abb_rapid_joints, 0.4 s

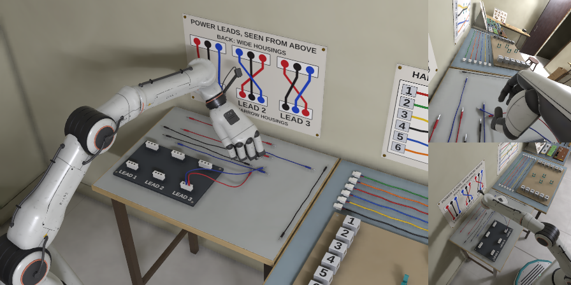R joints -12 46 58 -68 96 91, 797 4 871, 21 -2 -98, -10 -99 -1, 5, tips 25 47 155, 26 85 157, 8 61 105, -14 57 94, -30 55 84. Torso joints 380. Base. Camera -66 -1007 2030, 45 62 -64, 78 -62 -6
MoveAbsJ [-11.9,46.3,57.9,-68.1,96.0,91.2], vmax, fine, tool0;
g_MoveTo 4.7;
Set_thumb [24.6,47.5,154.5];
Set_index [26.3,85.5,156.6];
Set_middle [8.4,61.3,105.4];
Set_ring [-14.0,56.8,94.0];
Set_little [-30.1,55.4,84.3];
Set_torso [379.7];
Set_base [0.0,0.0,0.0];

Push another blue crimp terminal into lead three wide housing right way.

MoveAbsJ [-10.8,57.4,47.4,-67.4,95.6,87.9], vmax, fine, tool0;
g_MoveTo 4.5;
Set_index [25.1,85.7,156.6];
Set_middle [8.3,61.4,105.6];
Set_ring [-14.1,56.8,94.0];
Set_little [-30.5,55.6,84.2];
